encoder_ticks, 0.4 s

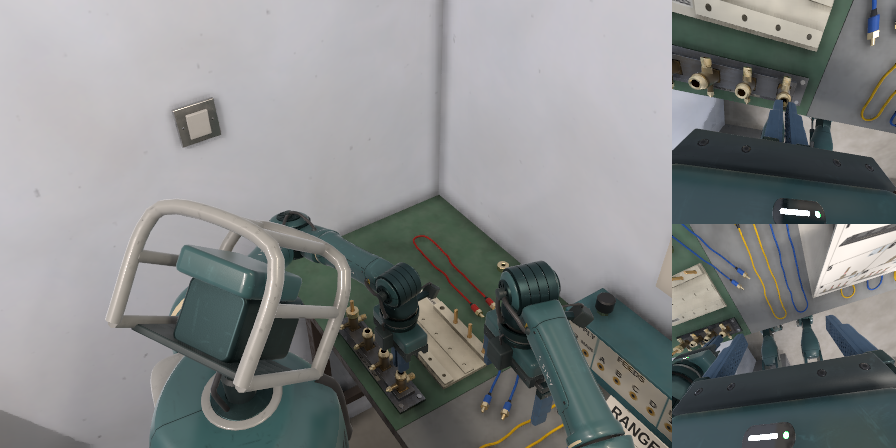R joints 99 22 -74 98 -78 108 -101, 413 -51 267, 0 0 -100, 0 -100 0, 110. L joints 65 52 -67 129 -100 102 -101, 342 183 95, 0 0 -100, 10 -99 0, 6. Torso joints 351. Base. Camera -5 -517 1096, 26 73 -64, 92 -39 -8
3179,2297,1206,3161,1158,3275,900,110,2785,2636,1286,3521,908,3203,904,6,351,0,0,2048

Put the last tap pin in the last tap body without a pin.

3179,2297,1206,3161,1158,3275,900,110,2774,2637,1278,3519,892,3193,900,21,351,0,0,2048
